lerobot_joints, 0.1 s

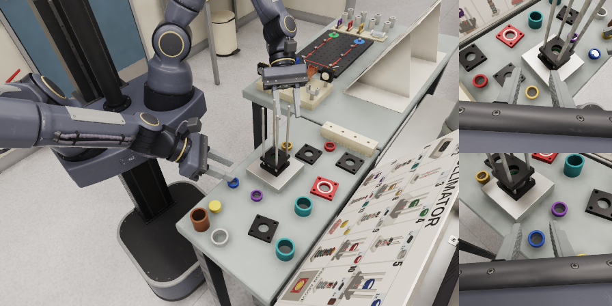R joints 8 54 38 126 27 -33 103, 433 65 65, 50 59 -64, 77 -64 0, 38. L joints 52 17 23 123 58 29 52, 444 270 120, 58 -49 -65, -64 -76 0, 38. Torso joints 584. Base. Camera 834 -220 630, -56 41 -72, 67 74 -9
{"right_j1.pos": 8.4, "right_j2.pos": 54.3, "right_j3.pos": 37.9, "right_j4.pos": 126.3, "right_j5.pos": 26.6, "right_j6.pos": -32.7, "right_j7.pos": 103.4, "right_grip.pos": 35, "left_j1.pos": 51.6, "left_j2.pos": 17.1, "left_j3.pos": 22.6, "left_j4.pos": 123.2, "left_j5.pos": 58.4, "left_j6.pos": 28.8, "left_j7.pos": 52.3, "left_grip.pos": 34, "t1.pos": 584.3, "forward.pos": 0.0, "left.pos": 0.0, "turn_left.pos": 0.0}

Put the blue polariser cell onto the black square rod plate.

{"right_j1.pos": 8.6, "right_j2.pos": 55.0, "right_j3.pos": 37.8, "right_j4.pos": 126.2, "right_j5.pos": 25.9, "right_j6.pos": -33.0, "right_j7.pos": 103.4, "right_grip.pos": 35, "left_j1.pos": 51.6, "left_j2.pos": 17.1, "left_j3.pos": 22.6, "left_j4.pos": 123.2, "left_j5.pos": 58.4, "left_j6.pos": 28.8, "left_j7.pos": 52.3, "left_grip.pos": 34, "t1.pos": 584.2, "forward.pos": -0.1, "left.pos": 0.1, "turn_left.pos": 0.0}
